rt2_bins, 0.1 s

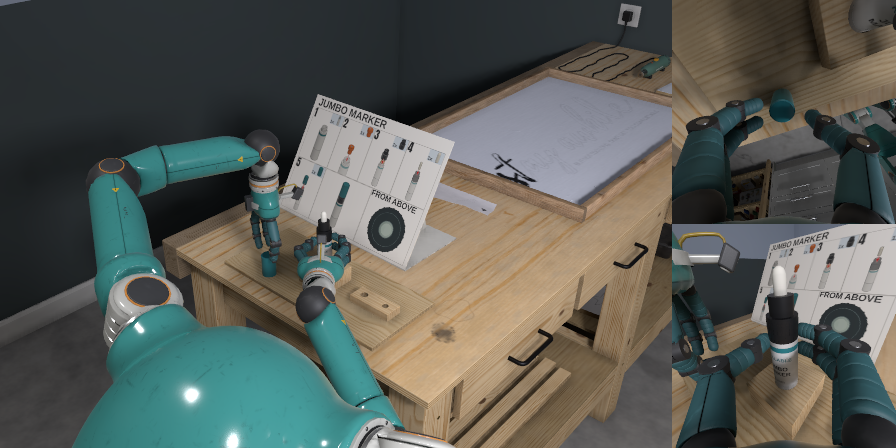R 577 287 110, 82 57 -5, 57 -82 0, 25, tips 0 -22 145, 12 20 146, -12 21 146. L 530 403 75, 0 -1 -100, -49 -87 1, 46, tips 0 32 146, 12 -31 146, -12 -31 147. Camera -430 -521 914, 68 53 -51, 61 -79 0

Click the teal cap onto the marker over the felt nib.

0 128 128 128 128 128 128 234 128 128 128 128 128 128 128 128 128 128 129 122 128 128 128 165 128 126 128 128 130 128 128 130 128
